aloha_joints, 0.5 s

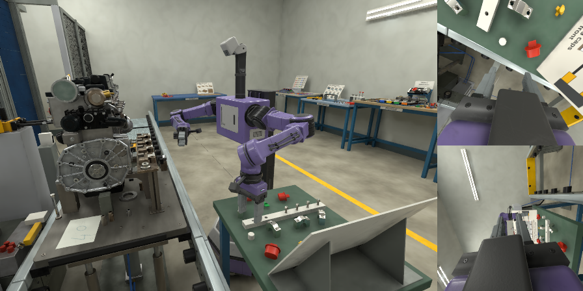R joints 75 34 91 115 -16 17 -10, 479 132 273, 40 92 -4, 3 -5 -100, 26. L joints 142 85 32 75 64 103 -35, 435 632 143, 0 0 -100, -16 99 0, 59. Torso joints 666. Base. Camera 833 1157 587, -46 -84 -30, -88 48 -2
[2.471, 1.485, 0.565, 1.311, 1.109, 1.791, -0.608, 0.63, 1.309, 0.599, 1.590, 2.015, -0.272, 0.292, -0.166, 0.28, 0.666, 0.000, 0.000, 0.000]

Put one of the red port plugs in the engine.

[2.376, 1.536, 0.521, 1.137, 1.210, 1.620, -0.275, 0.63, 1.221, 0.434, 1.596, 2.018, -0.456, 0.619, -0.211, 0.28, 0.666, 0.000, 0.000, 0.000]
